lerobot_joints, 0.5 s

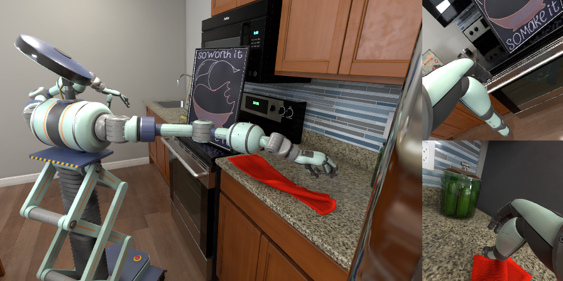R joints 86 58 89 52 -43 -35 -24, 173 -1032 1010, 27 -50 -82, -24 -86 44, 37, tips 15 21 124, 24 73 125, 6 73 126, -10 40 66. L joints 102 54 -70 127 -95 71 -141, 457 109 1116, 13 -11 -99, -76 63 -17, 96, tips 15 12 123, 21 -106 124, 4 -106 125, -13 -107 122. Torso joints 334. Camera -691 -866 1388, 90 29 -32, 32 -95 3
{"right_j1.pos": 85.8, "right_j2.pos": 58.0, "right_j3.pos": 89.3, "right_j4.pos": 52.2, "right_j5.pos": -42.7, "right_j6.pos": -35.0, "right_j7.pos": -24.5, "right_grip.pos": 39, "right_thumb_x.pos": 15.0, "right_thumb_y.pos": 20.6, "right_thumb_z.pos": 124.0, "right_index_x.pos": 23.6, "right_index_y.pos": 73.1, "right_index_z.pos": 125.4, "right_middle_x.pos": 6.0, "right_middle_y.pos": 73.1, "right_middle_z.pos": 125.7, "right_ring_x.pos": -10.0, "right_ring_y.pos": 40.3, "right_ring_z.pos": 66.4, "left_j1.pos": 102.5, "left_j2.pos": 53.9, "left_j3.pos": -70.2, "left_j4.pos": 126.9, "left_j5.pos": -94.6, "left_j6.pos": 71.1, "left_j7.pos": -141.4, "left_grip.pos": 100, "left_thumb_x.pos": 15.0, "left_thumb_y.pos": 12.0, "left_thumb_z.pos": 123.1, "left_index_x.pos": 21.1, "left_index_y.pos": -105.6, "left_index_z.pos": 124.2, "left_middle_x.pos": 4.0, "left_middle_y.pos": -106.2, "left_middle_z.pos": 125.3, "left_ring_x.pos": -12.6, "left_ring_y.pos": -106.9, "left_ring_z.pos": 121.5, "t1.pos": 333.8}

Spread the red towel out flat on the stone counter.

{"right_j1.pos": 88.9, "right_j2.pos": 59.8, "right_j3.pos": 97.3, "right_j4.pos": 48.3, "right_j5.pos": -52.1, "right_j6.pos": -27.1, "right_j7.pos": -4.4, "right_grip.pos": 39, "right_thumb_x.pos": 15.0, "right_thumb_y.pos": 20.6, "right_thumb_z.pos": 124.0, "right_index_x.pos": 23.6, "right_index_y.pos": 73.3, "right_index_z.pos": 125.1, "right_middle_x.pos": 6.0, "right_middle_y.pos": 73.2, "right_middle_z.pos": 125.8, "right_ring_x.pos": -10.7, "right_ring_y.pos": 40.3, "right_ring_z.pos": 66.0, "left_j1.pos": 102.5, "left_j2.pos": 53.9, "left_j3.pos": -70.2, "left_j4.pos": 126.9, "left_j5.pos": -94.6, "left_j6.pos": 71.1, "left_j7.pos": -141.4, "left_grip.pos": 100, "left_thumb_x.pos": 15.0, "left_thumb_y.pos": 12.0, "left_thumb_z.pos": 123.1, "left_index_x.pos": 21.1, "left_index_y.pos": -105.6, "left_index_z.pos": 124.2, "left_middle_x.pos": 4.0, "left_middle_y.pos": -106.2, "left_middle_z.pos": 125.3, "left_ring_x.pos": -12.6, "left_ring_y.pos": -106.9, "left_ring_z.pos": 121.5, "t1.pos": 333.8}
